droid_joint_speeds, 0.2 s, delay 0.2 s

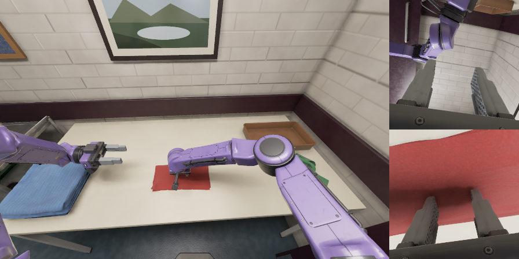R joints 93 -1 60 79 -79 -69 102, 507 69 25, 26 1 -97, -4 100 0, 46. L joints 132 33 -16 92 -164 119 -9, 470 295 240, 7 -99 -9, 100 7 0, 50. Torso joints 750. Base. Head 0 43. Camera 133 0 692, 73 0 -68, 0 -100 0

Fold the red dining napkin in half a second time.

[-0.03, -0.02, -0.01, -0.04, 0.00, 0.02, -0.02, 0.51, -0.02, 0.00, 0.01, -0.02, 0.00, 0.01, 0.00, 0.47, 0.000, 0.000, 0.000, 0.00, 0.00, 0.00]
